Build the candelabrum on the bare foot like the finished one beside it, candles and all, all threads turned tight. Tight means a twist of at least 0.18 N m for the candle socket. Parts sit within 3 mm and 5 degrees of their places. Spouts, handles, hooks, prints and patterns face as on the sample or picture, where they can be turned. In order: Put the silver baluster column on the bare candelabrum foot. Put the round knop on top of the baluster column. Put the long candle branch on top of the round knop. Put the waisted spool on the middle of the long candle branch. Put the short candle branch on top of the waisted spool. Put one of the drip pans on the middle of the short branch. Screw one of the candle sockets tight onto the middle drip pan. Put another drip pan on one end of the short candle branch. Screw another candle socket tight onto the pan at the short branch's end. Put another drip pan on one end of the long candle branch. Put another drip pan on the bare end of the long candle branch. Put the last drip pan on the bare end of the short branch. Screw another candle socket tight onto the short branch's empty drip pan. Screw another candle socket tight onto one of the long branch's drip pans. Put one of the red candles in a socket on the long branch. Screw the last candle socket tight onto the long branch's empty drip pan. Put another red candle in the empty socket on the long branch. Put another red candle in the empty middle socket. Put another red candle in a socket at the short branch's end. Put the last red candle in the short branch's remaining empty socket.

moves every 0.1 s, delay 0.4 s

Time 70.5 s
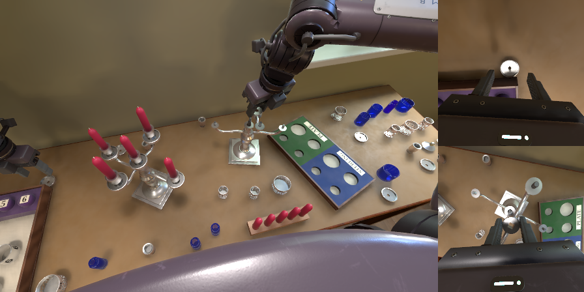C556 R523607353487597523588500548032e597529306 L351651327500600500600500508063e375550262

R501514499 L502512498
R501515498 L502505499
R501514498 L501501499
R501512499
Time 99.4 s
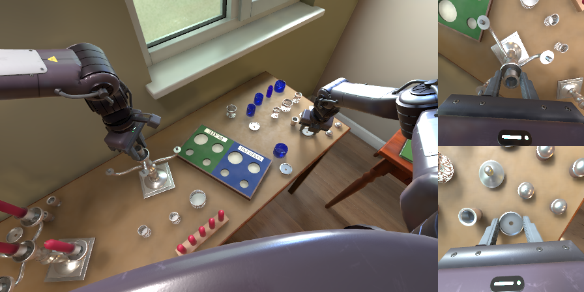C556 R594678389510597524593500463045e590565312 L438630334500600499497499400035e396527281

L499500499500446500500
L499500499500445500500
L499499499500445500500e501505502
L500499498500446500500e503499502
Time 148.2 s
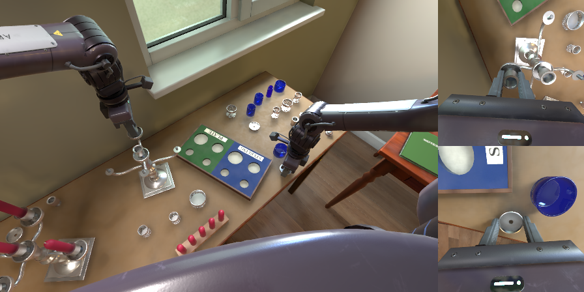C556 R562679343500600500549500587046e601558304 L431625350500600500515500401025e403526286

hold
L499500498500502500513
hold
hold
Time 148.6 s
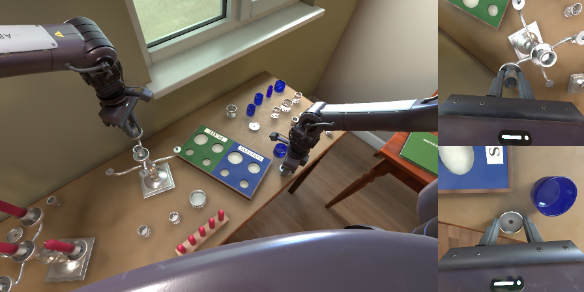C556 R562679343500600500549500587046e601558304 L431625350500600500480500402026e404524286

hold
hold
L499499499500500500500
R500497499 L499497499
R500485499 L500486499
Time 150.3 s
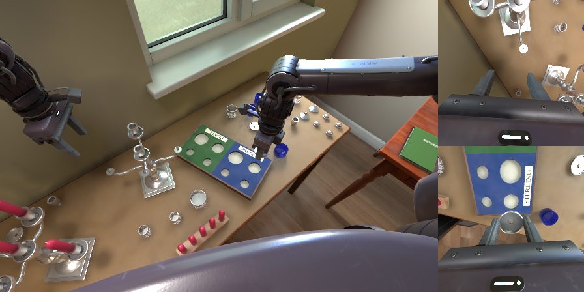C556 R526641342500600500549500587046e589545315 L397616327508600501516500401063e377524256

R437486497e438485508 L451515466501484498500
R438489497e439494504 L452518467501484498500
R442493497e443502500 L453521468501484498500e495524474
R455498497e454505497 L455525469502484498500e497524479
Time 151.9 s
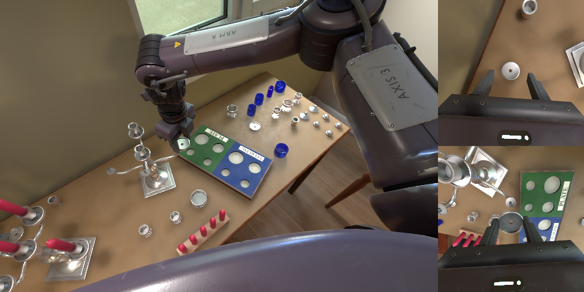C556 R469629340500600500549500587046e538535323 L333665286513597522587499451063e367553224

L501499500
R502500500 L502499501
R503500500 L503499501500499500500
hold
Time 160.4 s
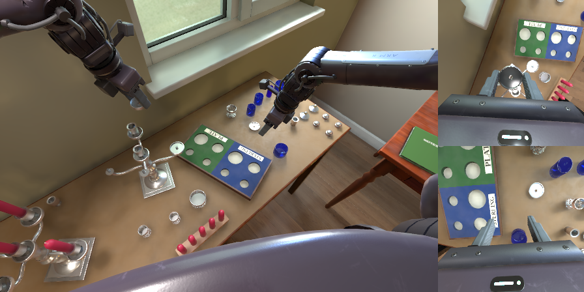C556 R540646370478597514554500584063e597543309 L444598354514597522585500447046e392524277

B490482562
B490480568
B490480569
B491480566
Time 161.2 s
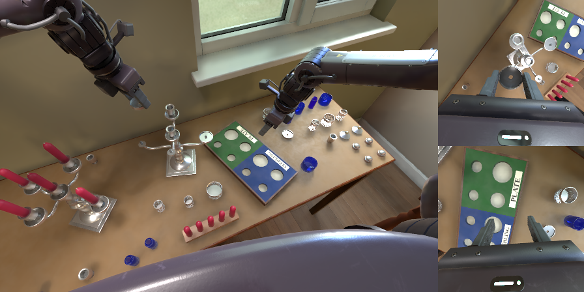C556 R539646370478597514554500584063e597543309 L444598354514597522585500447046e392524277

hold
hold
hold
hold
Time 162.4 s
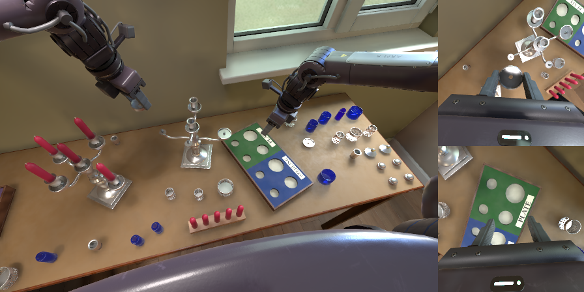C556 R546646370478597514554500584063e600545306 L444602354514597522585500447046e392526278

R557523504 L499535499
R550526504 L499524499
R539525502 L499511499
R526520501 L499503498
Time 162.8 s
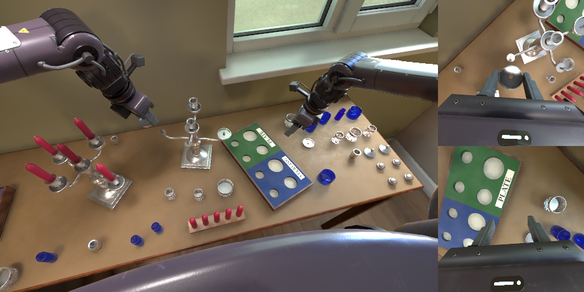C556 R571653373478597514554501584063e606549299 L444622354513597522584500447046e392535281

R512511500e495512504
Re497507503
hold
hold
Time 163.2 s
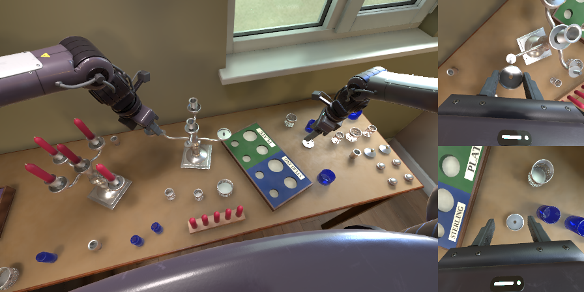C556 R589664374478597513554501584063e605554300 L444628354513597522585500447046e392538281

hold
hold
hold
R498498498
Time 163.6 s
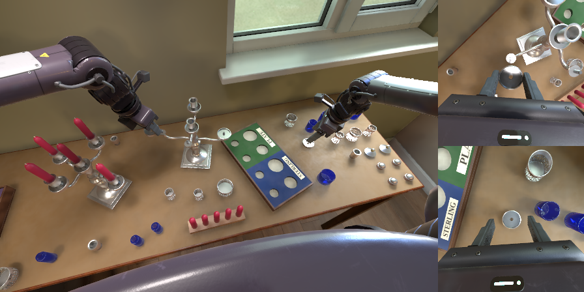C556 R589665374478597514554500584063e605555300 L444628354513597522585500447046e392538281

hold
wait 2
R501507499501500500500 L503503506
R502517498 L508508514500501499500
R502523498 L510511517
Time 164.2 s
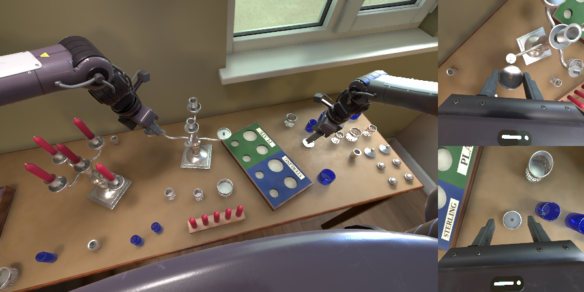C556 R589664374478597514554500584063e605555300 L444628354513597522585500447046e392538282

R500523499 L508510515
R499519499 L504510508
R499512498 L500510501
R499505497 L499510498
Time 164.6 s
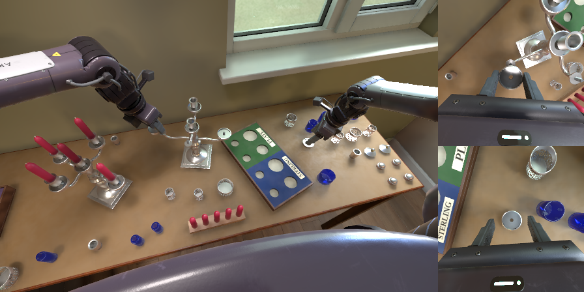C556 R590671374478597514554500584063e604558302 L447631360514597521584499446046e397540286

L499510498
L500509498
L500508499
L499505499
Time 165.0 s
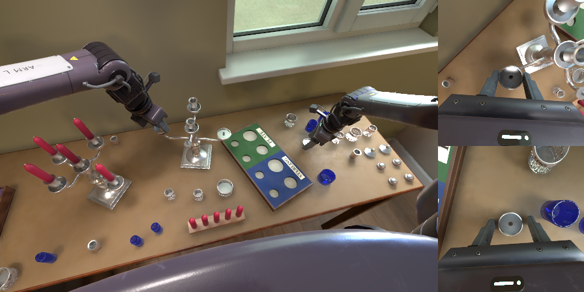C556 R590677374478596514554500584063e601561303 L448636362514597522584500446046e399543287

hold
hold
R499498499500500500492
hold
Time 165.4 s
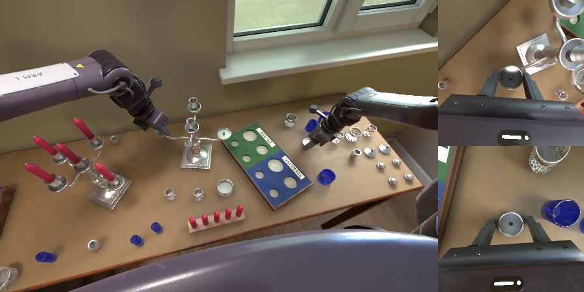C556 R590678374478596514554500584063e601562303 L448639362514597522584500446046e400545288

hold
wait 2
R499499498500500500492
hold
R499499499500500500492
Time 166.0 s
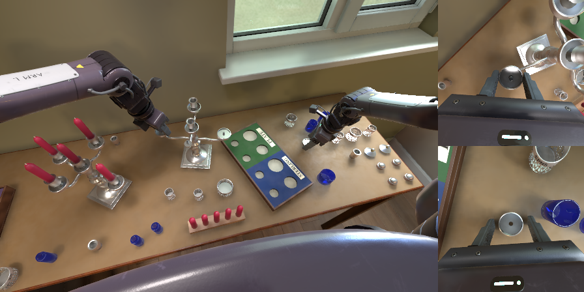C556 R590677374478596514554500584055e601562303 L448639362515596522584500446046e399545288

hold
hold
hold
hold
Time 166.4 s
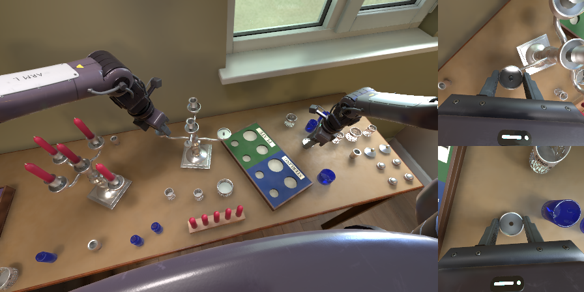C556 R590678374478596514554500584046e601562303 L448639362515596522584500446046e399545288

L499500498500500500513
hold
hold
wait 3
R500492498 L499493499500499500500
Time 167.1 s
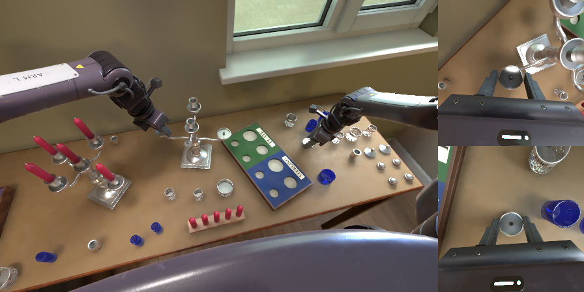C556 R590677374478596514554500584046e601562303 L448640362515597522584500446059e400545288

R500480498 L500482498
R491468496 L506474488499491501492
R476461490 L514472471497478502500
R463460486 L513475456496469502500e498488497
R455461484 L503480445495466501500
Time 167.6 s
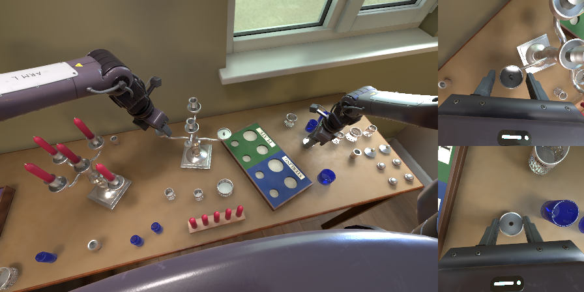C556 R590674374478596514554500584046e603559302 L448636362514597522585500447059e399543287

R450463483 L492486441494465500492e487488488
R448466482 L484492440494464500500e488477485
R447469481 L479497439494463499500e487473481
R446471481 L476501440494463498500e483480477
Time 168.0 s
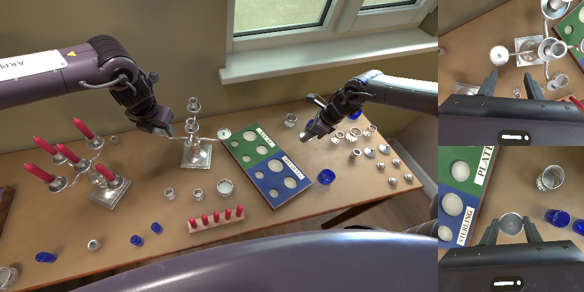C556 R575657369478596515554500584046e609552296 L452626345503598520599500485051e395538285

R446473480 L473505441493464497500e479490473
R445475480 L471508443494464497500e472503468
R444477480 L469512445495464496500e468512461
R443477481 L467516447495464495500
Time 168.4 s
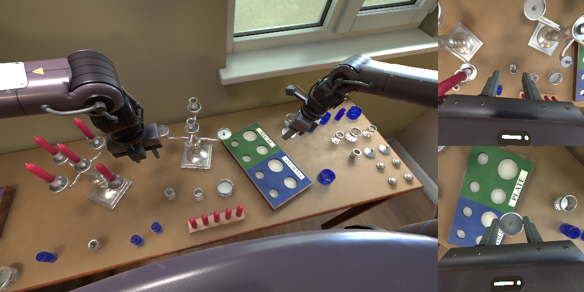C556 R552644362478596514554500584046e609548296 L444624319496599512592499539043e388529276

R443478480 L467520452496470496500
R443480479e466488527 L465524456498482498500
R443480479e462488527 L464529462499492499500
R444480480500499500500e458490526 L464534468e489530447
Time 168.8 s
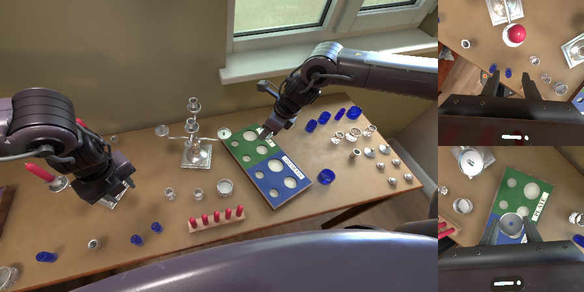C556 R528633354478596514554500584046e602545304 L431629296498600503558499582043e374533258

R445481480e456490523 L464540476e493528455
R446481481 L465544485e499521469
R452483483 L471542494e501514486
R463486487 L478535501e501510501
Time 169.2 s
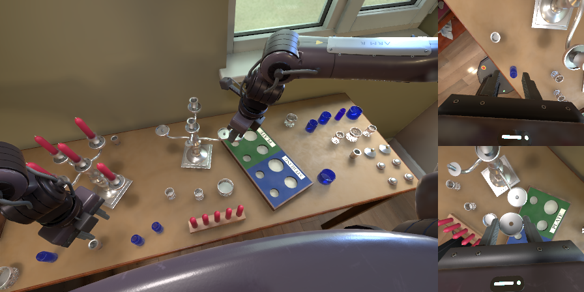C556 R503624346478597514554500584046e587540316 L416642280501600500543499590043e366545233

R477490492 L488523503
R492496495 L497509502
hold
R503499499
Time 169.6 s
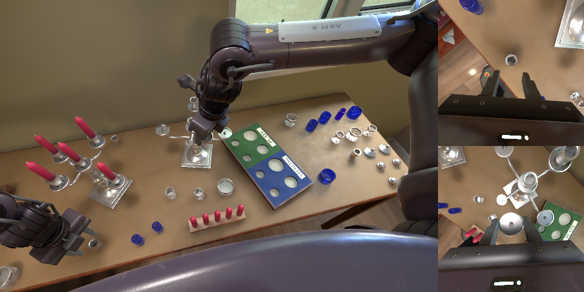C556 R482617339479597514553499585046e570536323 L403660276500600500543500590043e366552225

hold
hold
hold
R502501500
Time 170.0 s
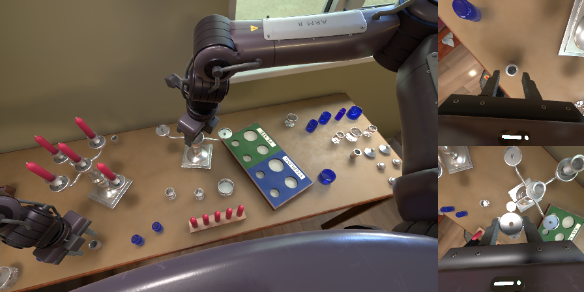C556 R480616338478597514553500585046e567536323 L401663277500600500543500590043e366553225

hold
hold
R502499499
hold
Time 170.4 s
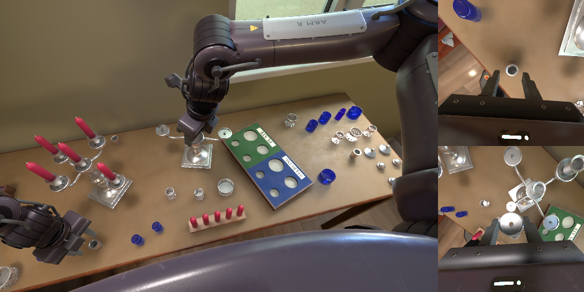C556 R480616338478597514553500585046e567536323 L401663277500600500543500590043e366553225

R500500500 L501500499
R494504504 L501508500
R488508508 L501518500
R486510509 L502523501
R487511508 L502522501
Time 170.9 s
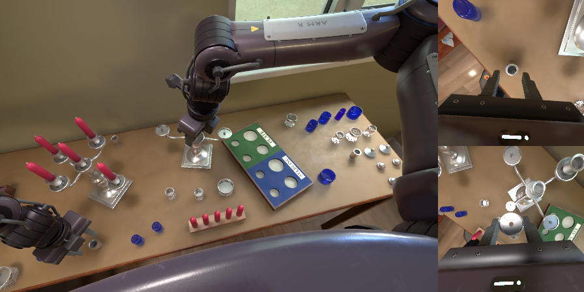C556 R480617338478597514553500585046e567536323 L401663277500600500543500590043e366553225

R493511504 L502518500e501509510
R499510500 L501512499
R502509498 L501505498
R502510499
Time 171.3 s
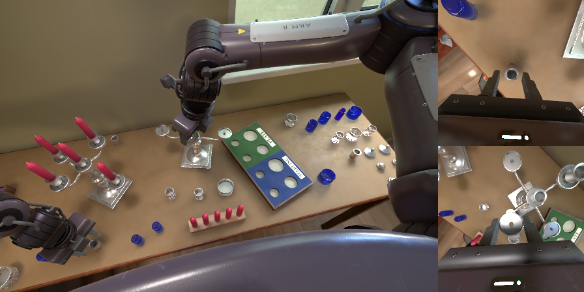C556 R475620342478597514553500585046e561538324 L401671277500600500543500590043e366555231

R502510500
R501508500 L501500500
R501504499
L501499499500500501500
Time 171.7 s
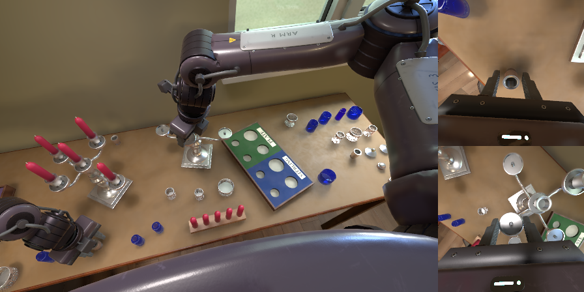C556 R473625342478597514553500585046e560541325 L401675277500600500543500590043e366557232

L501499499500500501492
hold
L501499500
hold
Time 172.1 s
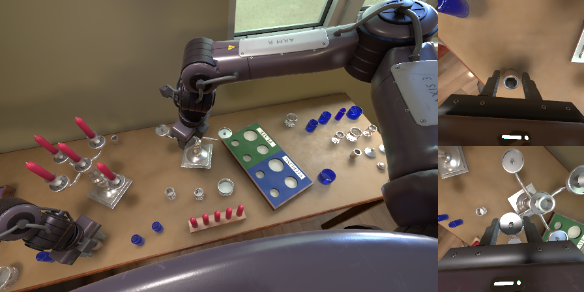C556 R473628343478597514553500585046e560542325 L401675277500600500543500590043e366557232

L501499500500500500492
hold
L501499499500500500492
hold
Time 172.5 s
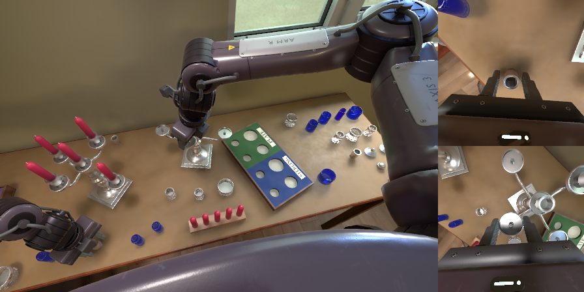C556 R473628343478597514553500585046e560542325 L402675278500600500543500590035e366557233

hold
hold
L501499500500500500492
R501501499500500500513 L501499500500500500490
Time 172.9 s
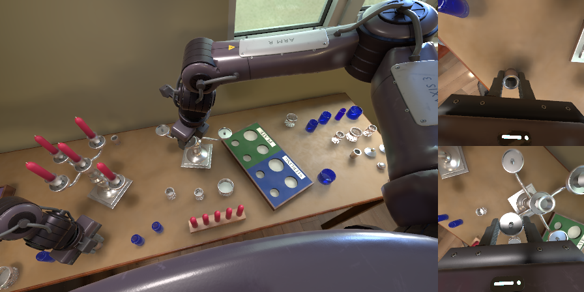C556 R473628343478597514553500585046e560542325 L402675278500600500543500590026e366557233

hold
hold
hold
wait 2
R502497499500500500484 L501497499
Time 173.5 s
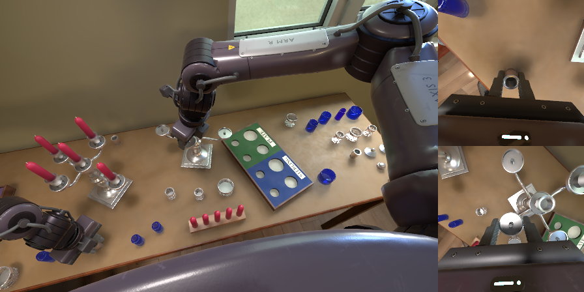C556 R473628343478597514553500585046e560542325 L402675278500600500543500590026e366557233

R504486499 L501487499
R509477499500501500500 L503475499501498500500
R531479502499502499500 L517466499500489500500
R553487505499502498500 L532462501500479500500
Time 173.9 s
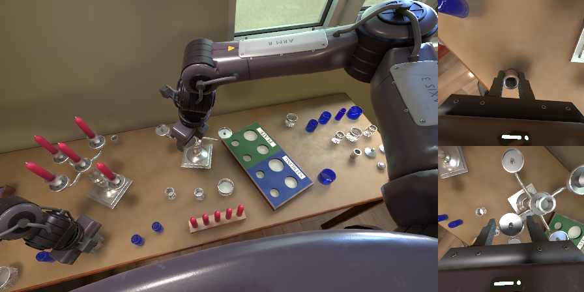C556 R473628342478597514553500585059e560542325 L402675277500600500543500590026e366557232

R565494507499503498500e549495485 L542460505499473501500
R569498507498503497500 L546459508499470501500
R568500506498503497500 L546460512499469500500
R566502506498503498500 L544461515500468499500e511489549
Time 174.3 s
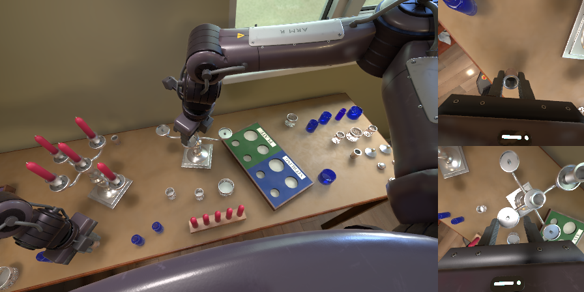C556 R483620343480597514555500584043e572538322 L407664278500600501532499595026e367554230

R565503506498503497500 L543461518500468500500
R566504506498503497500 L543461521500468500500e527463560
R566507506498503497500 L543463525499468500500e534446557
R567509506498503497500 L541465529500468500500e539446546
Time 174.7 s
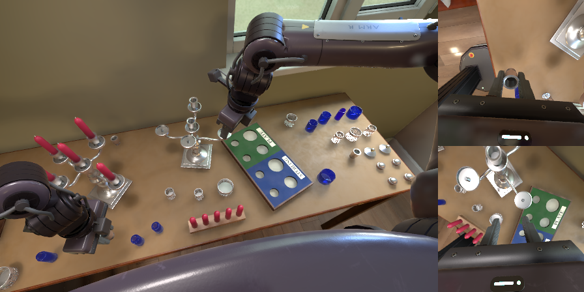C556 R511620346483598512559500581043e593539311 L425646282500600500488500599026e368551247

R566510506499503498500 L539467532500468500500e540458536
R565511505499503498500 L537469536500468499500e538467528
R563513505498503497500 L535473540500468499500e537479526
R562515506498503497500 L532476544500468500500e537488525
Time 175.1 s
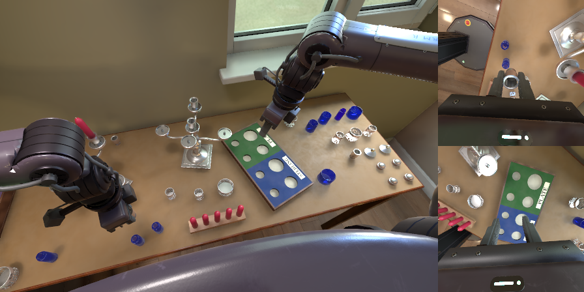C556 R540623349488599510562500578043e608542297 L444630292499600500443500582026e383532270

R562517507498503497500 L529482548500469500500e540487522
R562520506498503497500 L527488552501469499500e541492521
R560522505499503497500 L521495554501469500500
R559524504499503497500 L514502552501471500500
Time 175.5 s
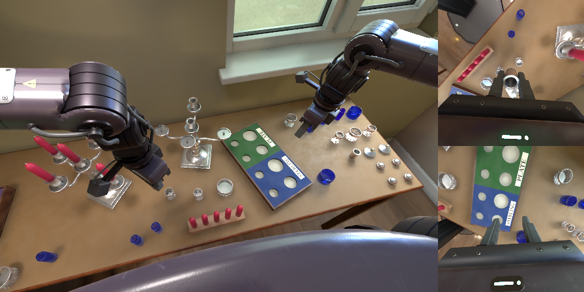C556 R568629352491599507566500575043e616546286 L460617309499600499411500546026e399522282

R557527505498503497500 L507507544501476500500
R556530505498503497500 L502509532501482500500
R554533504499503498500 L499506516501490500500
R551535503499503498500 L498502504
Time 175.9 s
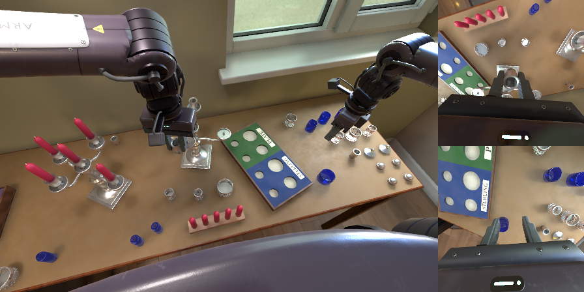C556 R596638354495600505569500572043e617548282 L471613332499600498400499500026e416522291

R542532502499502498500
R530526503499502498500 L498499498
R515515502
R503504500
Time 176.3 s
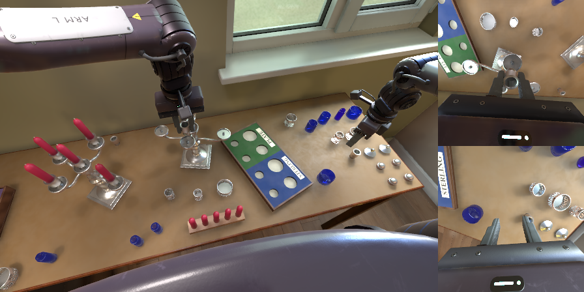C556 R621653356498600501573500569043e613551289 L473616344500600499402499478026e421526294

hold
hold
hold
hold
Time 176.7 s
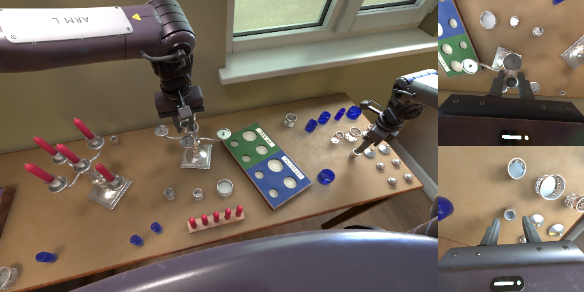C556 R633663357500600500574500567043e608556295 L473616344500600499402500478026e421526294

hold
R498498497
R498498497 L498499498
hold
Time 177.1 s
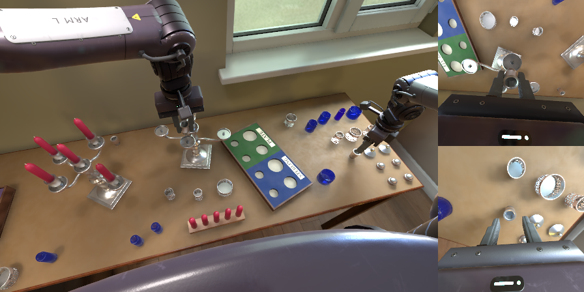C556 R633663358500600500574500567043e609556296 L473616344500600499402500478026e421526294

hold
hold
R498508498e493502508 L500506493
R498518498e490509511 L501513488501500499500
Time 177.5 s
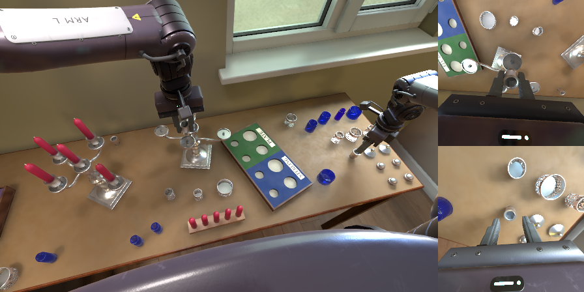C556 R632663357500600500574500567043e609555295 L472616344500600499402500478026e421526294

R498522498 L500515490
R498522498 L499513496500500500500e503504502
R498517499 L499512498
R499512498 L500509499
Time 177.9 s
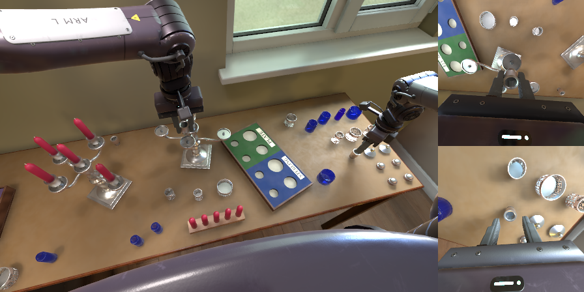C556 R632666357500600500574500567043e607557297 L473618343500600500402500478026e419527294

R499505498 L499506499
R498500499 L499501499
hold
R499499499500500500460
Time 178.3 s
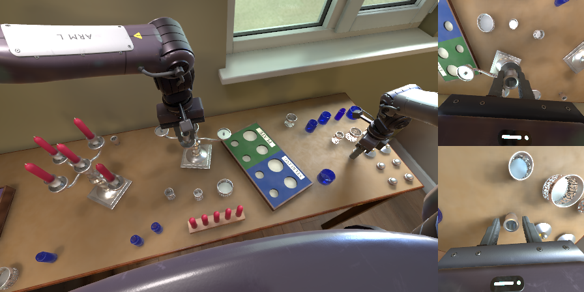C556 R632675357500600500574500567043e604562299 L473624341500600500402500478026e420529295

R499499498500500500460
R499498498500500500460
hold
R499498499500500500463
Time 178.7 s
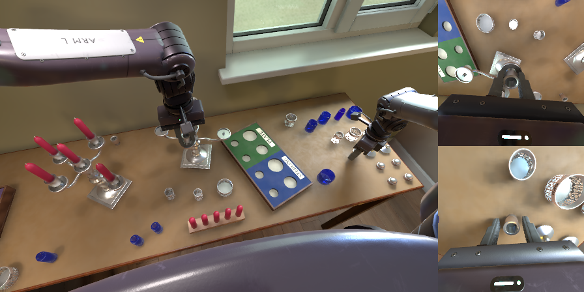C556 R632676358500600500574500567043e604562300 L473624341500600500402500478026e420529295

hold
hold
hold
hold
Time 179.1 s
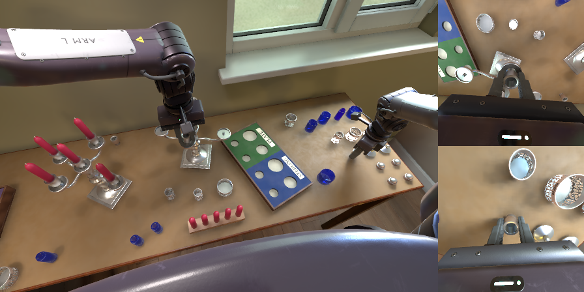C556 R632676358500600500574500567026e604562300 L473624341500600500402500478026e420529295

hold
L499501499501523500500
L499501500501546500500
L499501500500554500500e511487499
L500501499500555499500
L500501499500556499500e512487498
R499499499 L500501499500556500500
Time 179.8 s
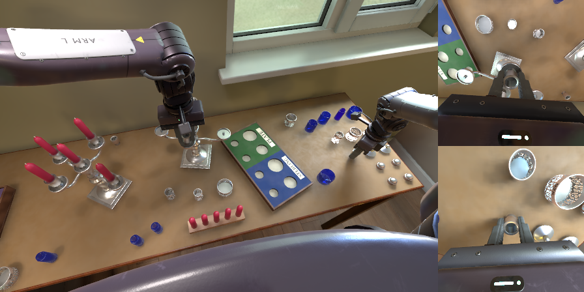C556 R632676358500600500574500567025e604562300 L473624341500600500400500501026e421527294

L500501499500555499500e513486497
L500501499500555499500
L500501499500555500500e510494499
L500501498500555500500e505500500
